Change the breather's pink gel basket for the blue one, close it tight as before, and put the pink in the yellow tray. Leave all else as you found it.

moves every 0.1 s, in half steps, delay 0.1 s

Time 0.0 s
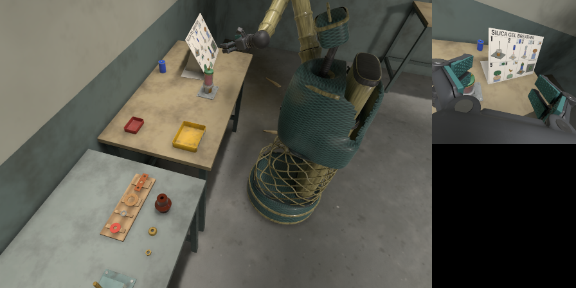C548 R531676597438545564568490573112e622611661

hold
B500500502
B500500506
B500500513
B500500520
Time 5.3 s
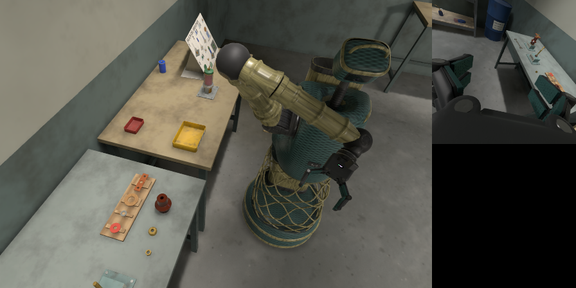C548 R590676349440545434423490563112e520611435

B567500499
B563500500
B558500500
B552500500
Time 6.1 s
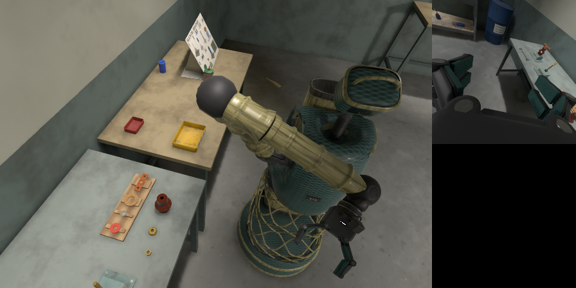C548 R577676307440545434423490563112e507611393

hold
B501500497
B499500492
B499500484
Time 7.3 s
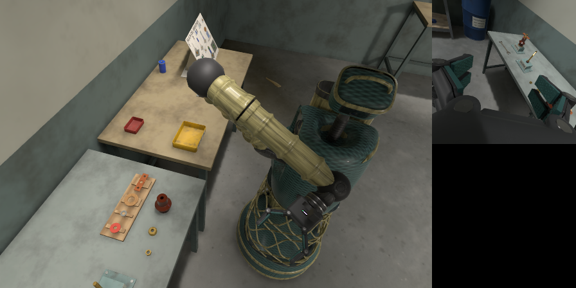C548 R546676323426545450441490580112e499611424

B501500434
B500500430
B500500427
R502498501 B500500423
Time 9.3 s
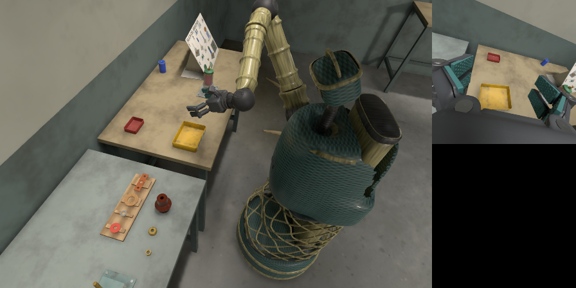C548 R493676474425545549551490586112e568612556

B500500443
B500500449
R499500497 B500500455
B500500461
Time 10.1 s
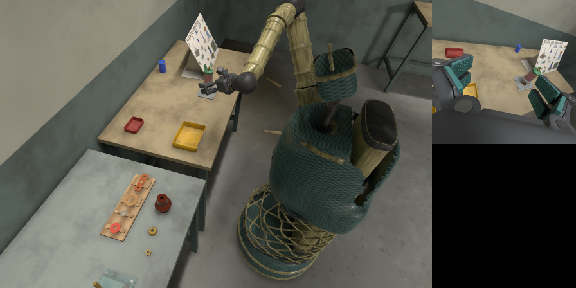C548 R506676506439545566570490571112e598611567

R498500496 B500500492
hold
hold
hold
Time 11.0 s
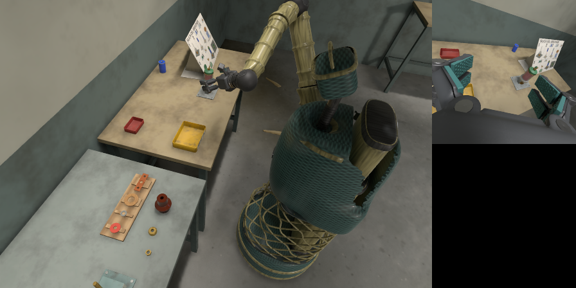C548 R507672508440545567571490570112e600607567

R501450498e503456499
R498450499e504456500
R498454499e503458499
R500460500e500460500
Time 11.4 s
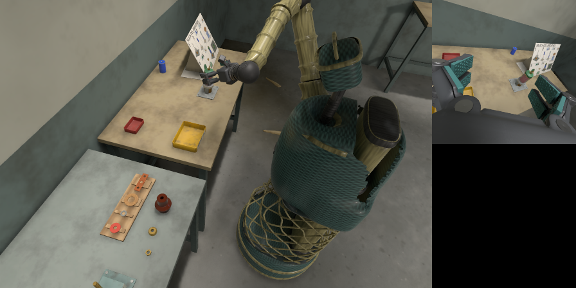C548 R507662507440545567571490570112e601598567

R502460501e502460501
R502458501e502460501
R500460500e500460500
R499458497e498460499
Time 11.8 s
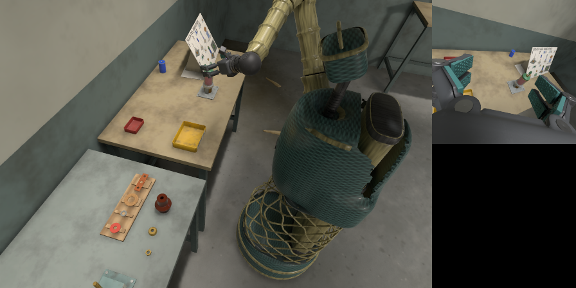C548 R507653508440545567571490570112e601589568

R499460497e498460499
R500460500e500460500
R500462500e500460500
R500462500e500460500
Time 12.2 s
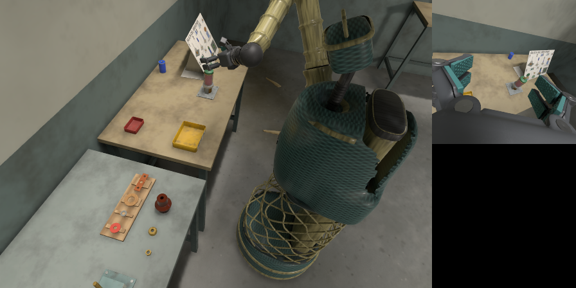C548 R507645508440545567571490570112e601581568

R501460498e500460500
R501460498e498460499
R500462500e498460499
R500460500e500460500
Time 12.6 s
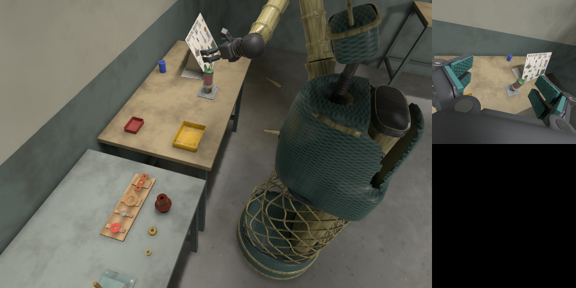C548 R507636508440545567571490570112e601572568

R498458499e500460500
R501460498e498460499
R501468498e496460500
R500480500e493468500
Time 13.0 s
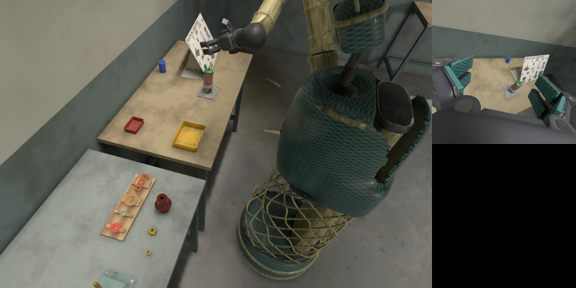C548 R507628508440545567571490570112e600563568

R498490499
hold
R500498500
hold
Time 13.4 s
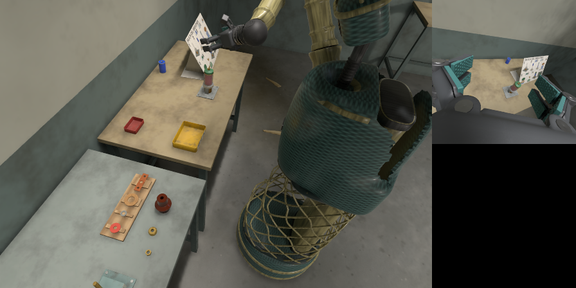C548 R507626508441545567571490570112e600561568

hold
R499506509497504498472
R500514523490510496500
R497528546483516494500
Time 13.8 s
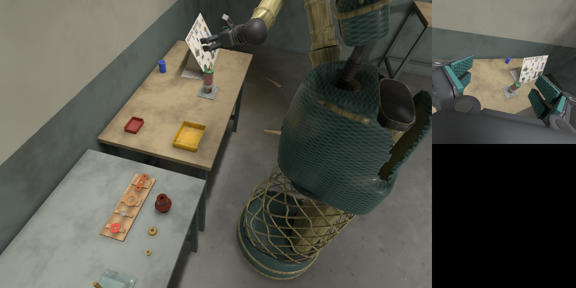C548 R507627509442547567572491569103e600563569

R498544567476524492500
R496556585470530491500
R496564594463534491500
R497570599461536490500e513574581
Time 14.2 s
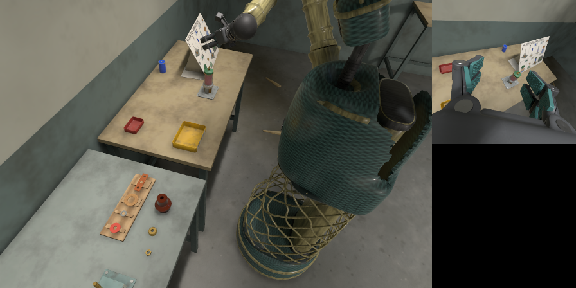C548 R506637524458563566584498555084e601573582

R499572600461536490500
R497574599460536492500
R498574598462536493500
R499574596464534494500
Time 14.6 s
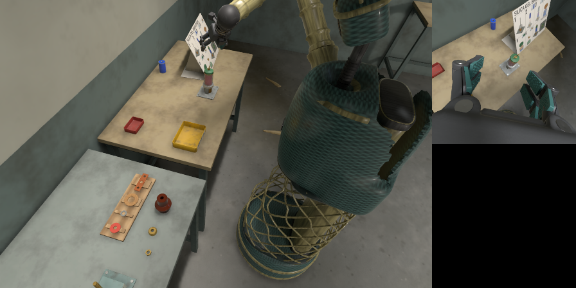C548 R505653546480583553596505529084e606590598

R497576595463534496500
R497576595463534496500e534584559
R498578593464534497500
R498578591465532499500
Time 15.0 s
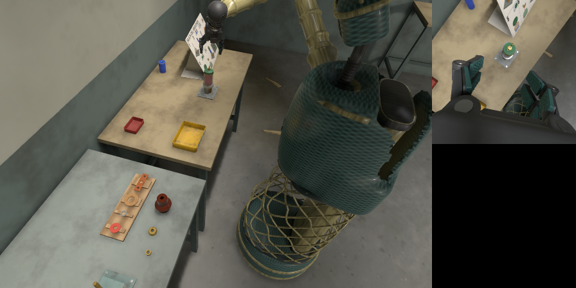C548 R504669567495595531600505502084e613607611

R495576587465532499500
R497568576469528500500
R497556562477522500500
R499538544483516501500
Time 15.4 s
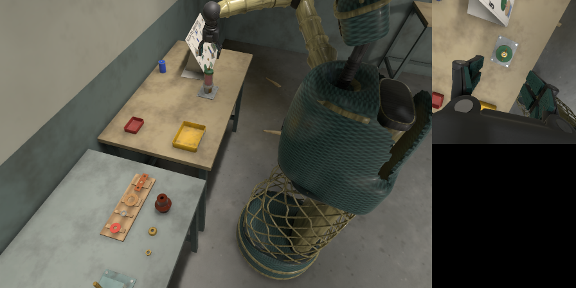C548 R503687586500600505597501477084e619620617

R499522525490510501500
R500510512497506501500
hold
hold
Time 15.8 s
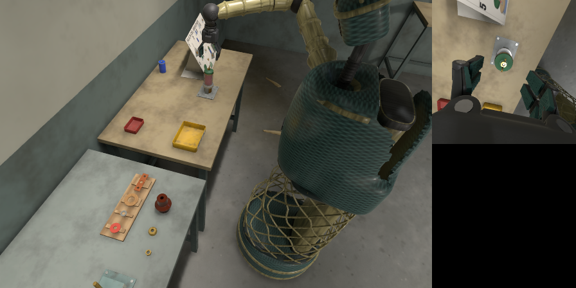C548 R503690590500600500596500472084e620623618

hold
R498498496500498500500
R498500496
R499504497500500500460
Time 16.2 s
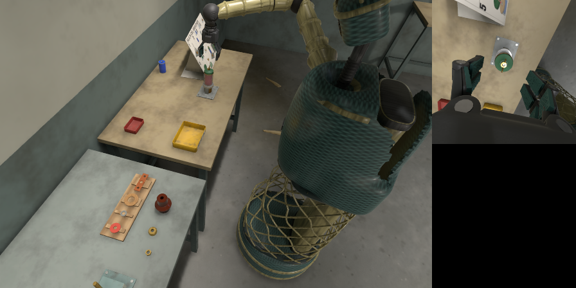C548 R503690590500600500596500473084e620622618

R501514498500500500460
R499530497500500500460
R498548496500500500460e496522507
R499554494500500500482
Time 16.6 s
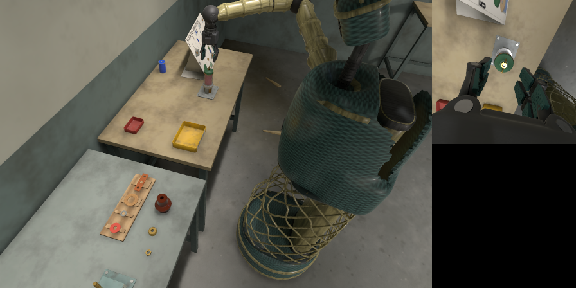C548 R503694590500600500596500473036e619625619

R500548496
R499536497
R501526498
R501516498
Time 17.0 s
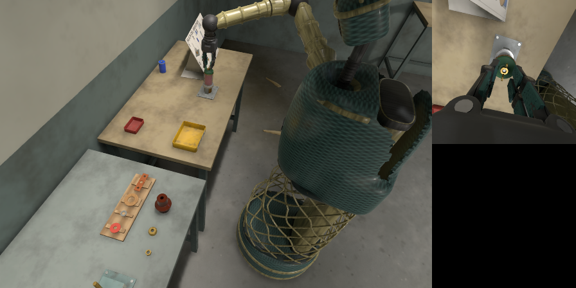C548 R503704589500600500596500473028e618628620

hold
R499500497
R501498498500502500472
hold
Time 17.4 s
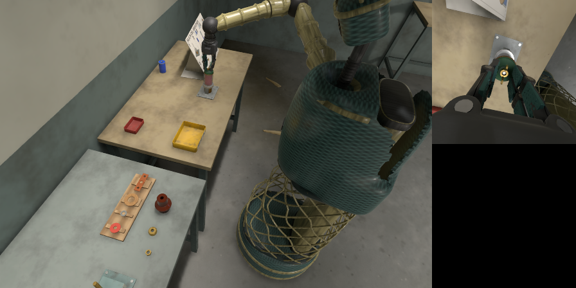C548 R503706589500600500596500472028e618628620

hold
R498498499
hold
hold
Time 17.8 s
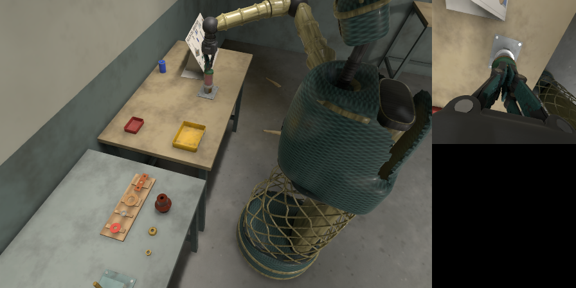C548 R503706589500600500596500472003e618628620

hold
R499498497
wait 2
R499498497500464500500
R499498497500428500500
R499498497500414500500
R499500497501414503500e502514504
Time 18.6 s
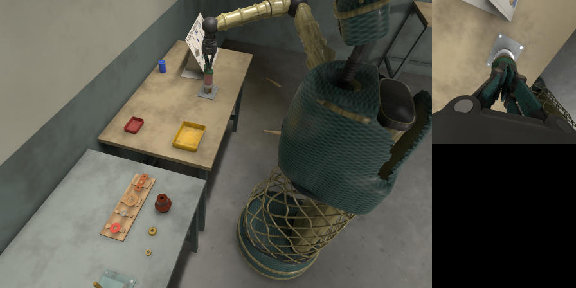C548 R503706589501600500600500505003e618629620

R499500497501414503500
R498498499500420500510
R497498498500450500500
R498496496502482501500
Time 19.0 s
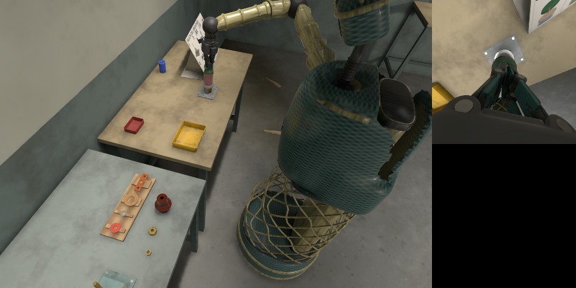C548 R503705589500600500580500560011e618630620

R503486499
R503474502500500500500
R510478506
R516490512500500500484
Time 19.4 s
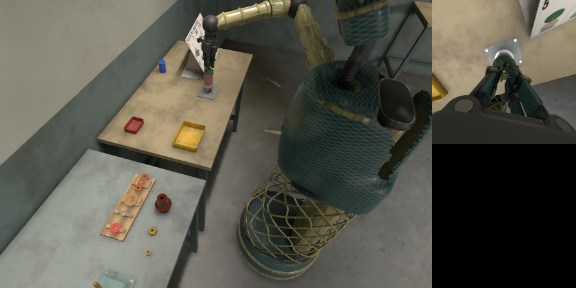C548 R503702590500600500578500563016e620629620

R519502519
R520512522
R508522517e513518506
R497524512
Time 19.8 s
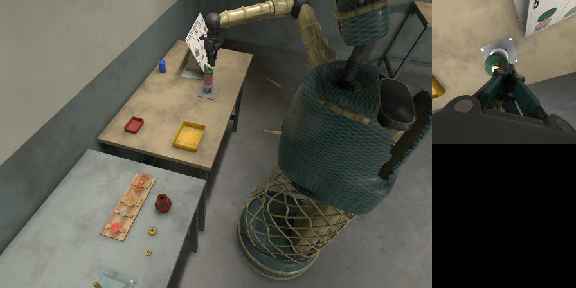C548 R507703594500600500578500563000e624632621

R494516506
hold
hold
hold
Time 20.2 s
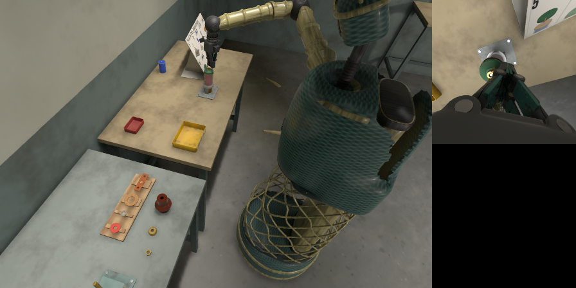C548 R506706595500600500578500563000e623633622

hold
hold
R497498498
R498498496
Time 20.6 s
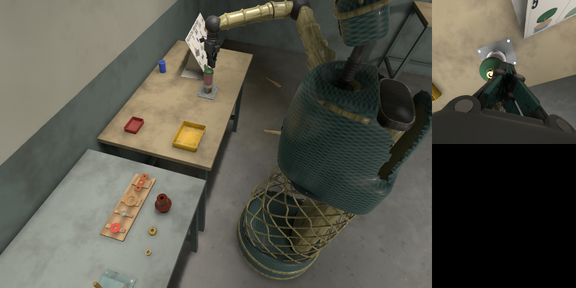C548 R506706595500600500578500563000e623633622

hold
hold
hold
R486500515500502500500
R469500523
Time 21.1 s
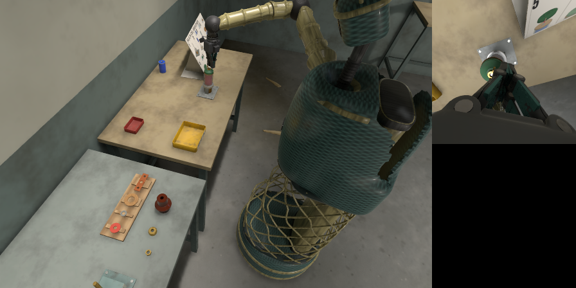C548 R506706595500600500578500563000e622633621

R454500506500504500500
R446498481
R458496465502502501500
R479498454502504501500
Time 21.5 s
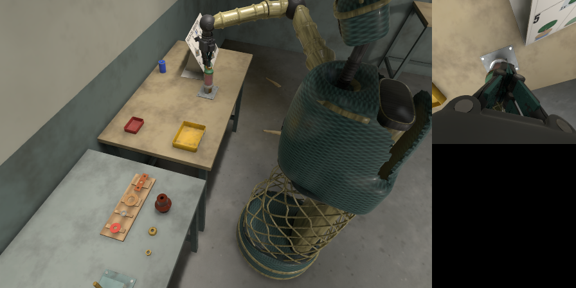C548 R496706595500600500579500561000e612630619

R517498440
R543498430499502502500
R550498439497504501500e531506507
R543498465e532510508
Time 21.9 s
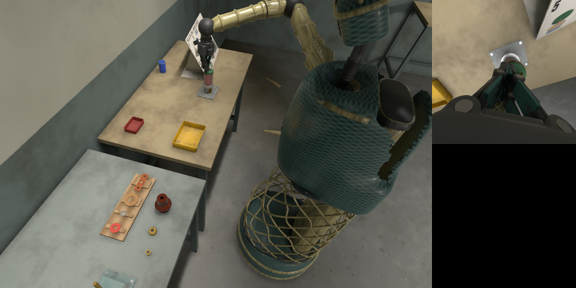C548 R501706583500600500580500559000e615629619

R547500504498502499500e547514511
R554500531500504500500e561520512
R539500543
R508498547501504498500
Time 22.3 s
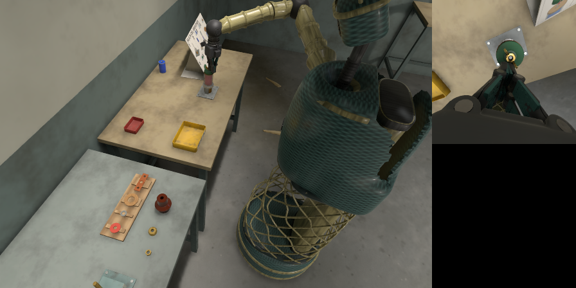C548 R510706585499600500582501557000e626633622

R472500560499504497500
R450500568
R450498549500504500500
R459498517
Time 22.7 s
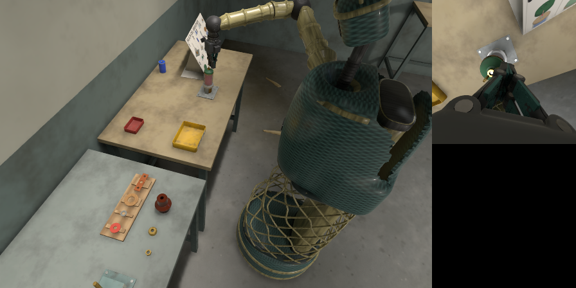C548 R504706597500600499583500555000e621632621

R455496481502502501500
R453496459502502501500
R473496441502504501500
R509498433
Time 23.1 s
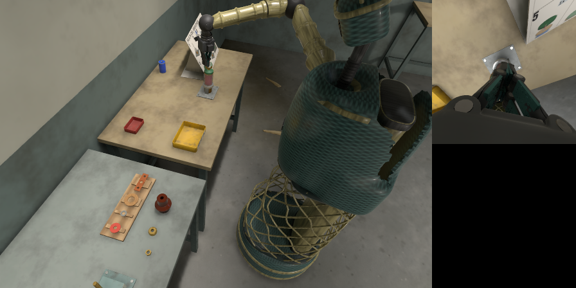C548 R496706593500600499584500554000e612629619

R537498433499504502500e518502504
R548498443e531506507
R555500476500502500500e546510510
R559500508500502500500e563516513
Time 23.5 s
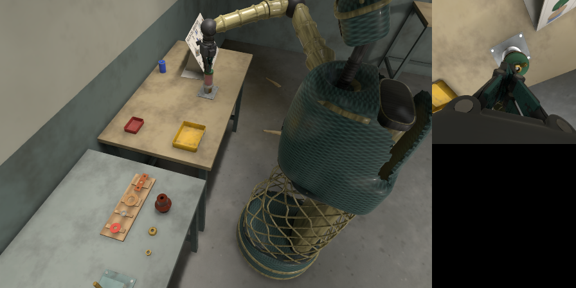C548 R503706581499600500585500552000e618629620

R546498529498504499500e552518511
R525500539
R490500557499504497500
R466500573501504498500
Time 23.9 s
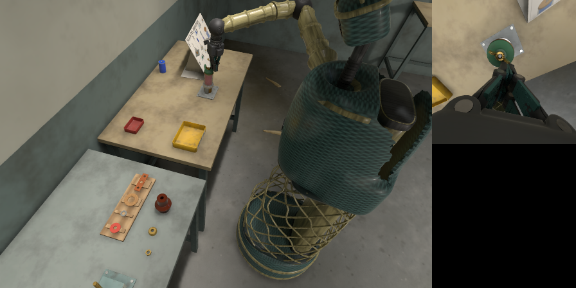C548 R511706587500600499586501550000e625632622

R460500564
R462500538502504501500
R451496500502504501500
R443496471
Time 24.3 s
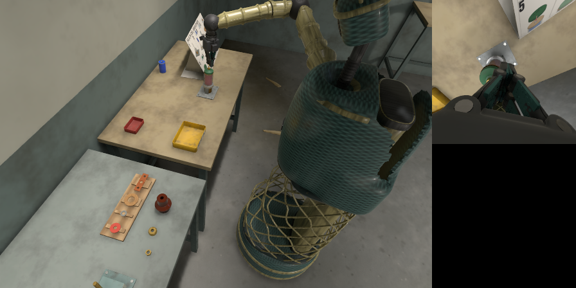C548 R502706599500600499588500547000e618631620

R457496456502502501500
R487498449500504500500
R520496437500504500500
R540498424e518500504
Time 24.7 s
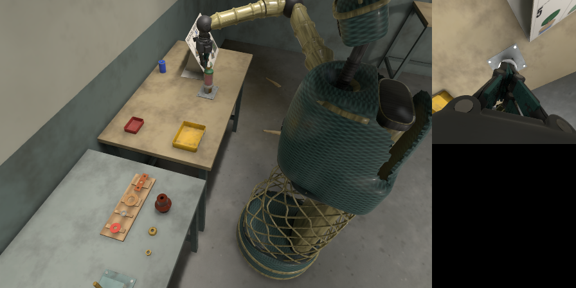C548 R496706590500600500589500546000e612628619

R542498441500504500500
R539498475
R546500510
R552500535498504499500
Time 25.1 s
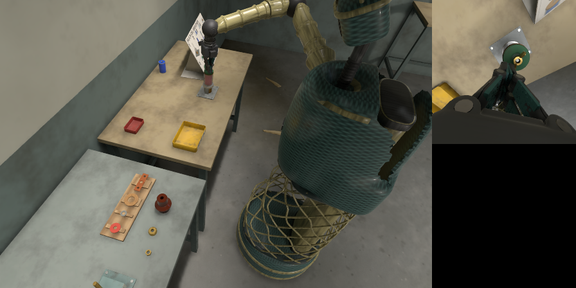C548 R505705580500600500590500544000e619629620

R531500552
R497500564500504500500
R472500567
R462500561500504500500
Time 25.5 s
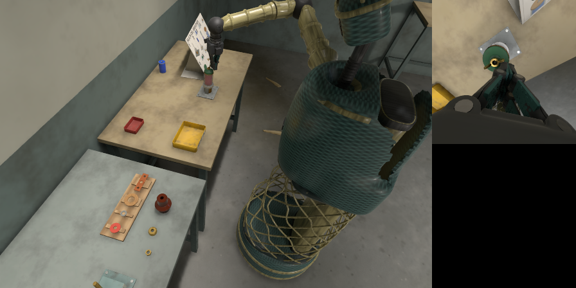C548 R508705592500600500591500542000e624631621

R450500530
R440498498503504499500
R449496473e448490489
R471498460502502501500
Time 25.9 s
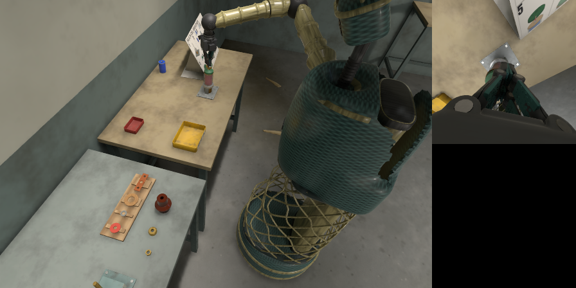C548 R498705597501600500592500539000e614629619

R501498437501502503500
R524496420499504502500
R531496427
R533498455500504500500
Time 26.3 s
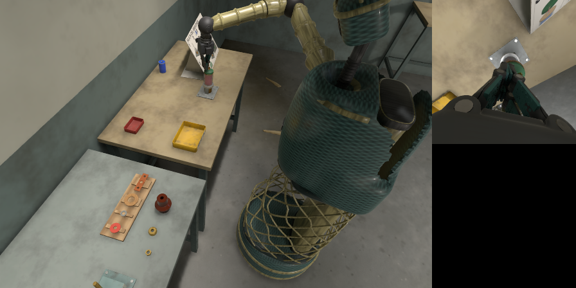C548 R499705584500600500593500538000e614628619

R549500490
R560500517498502499500
R547500534498504499500
R517498544
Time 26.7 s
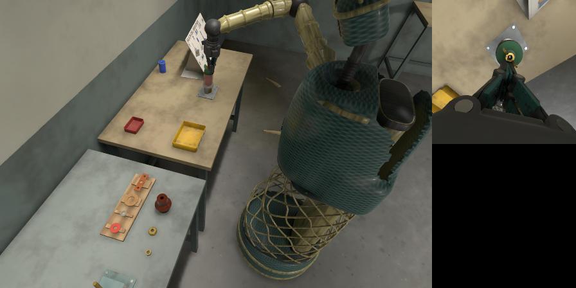C548 R509705583500600500593500536000e624630621

R487500563501504498500
R470500578
R466500561500504500500
R465498530e473502497
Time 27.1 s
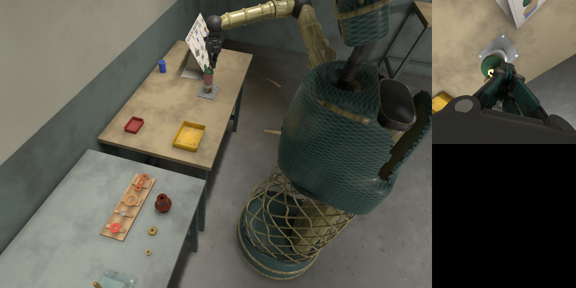C548 R506705597500600499594500533000e623631621

R452496494502502501500
R445498468502504501500
R463498446
R493498436500504500500
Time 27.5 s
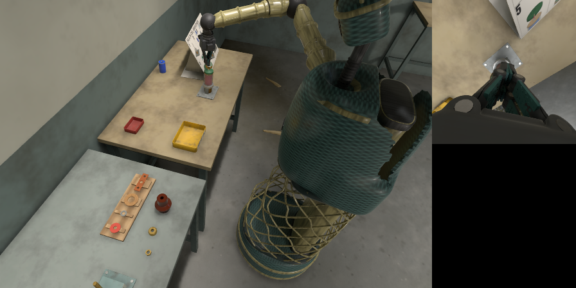C548 R497705595500600500595500531000e614628619

R508490446500508500500
R507484469500514500540
R507476497500532500540
R512470515500550500540
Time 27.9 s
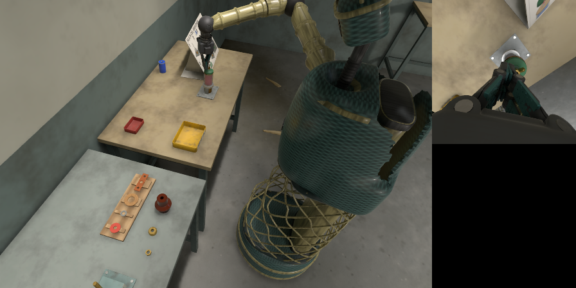C548 R498703586500600500597500523002e613626618

R524474518500560500540
R531484510498556499500e535506508
R523492505498534499500e526508507
R510498504500512500500
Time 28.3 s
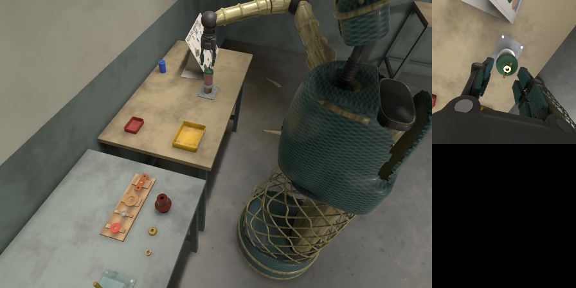C548 R503698589500600500598500483050e619626619

R500500500
R499498497500500500500
R499500497
R499512497500502500500
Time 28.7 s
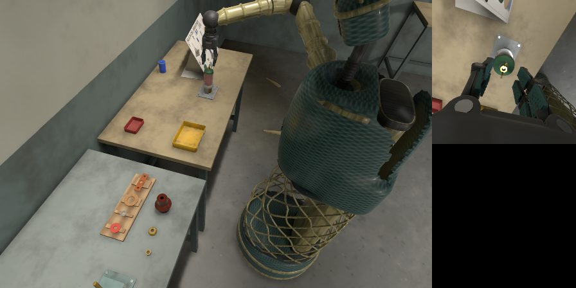C548 R503698589500600500598500480050e620626619

R498524496500504500500
R498528496
R499524497
R501514498
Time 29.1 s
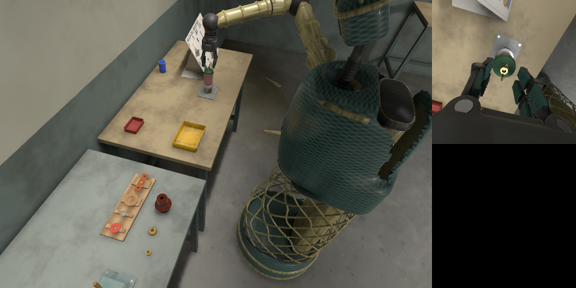C548 R503703589500600500598500478050e619627619

R499504497
hold
R499500497500500500460
R500500500500500500460
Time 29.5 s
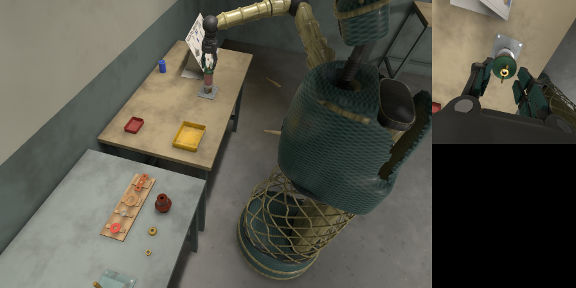C548 R503704589500600500598500478048e618627619

R500498500500500500460
R501498498501500498471
hold
hold
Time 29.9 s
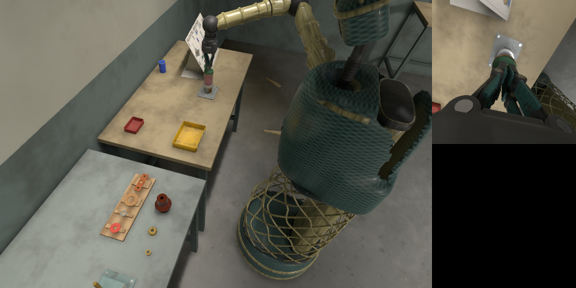C548 R503704589500600500598500478003e618627619

hold
hold
R499498497502458501500
R499498497502414501500
R498496499502396501500
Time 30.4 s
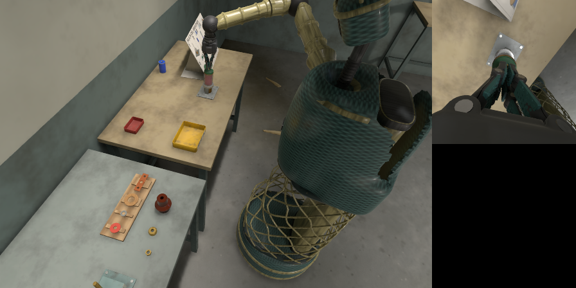C548 R503704589500600500600500509003e618628620

R498496499502396501500e500518504
R498496499502396501500
R497496498501396503500
R497494498501396503500
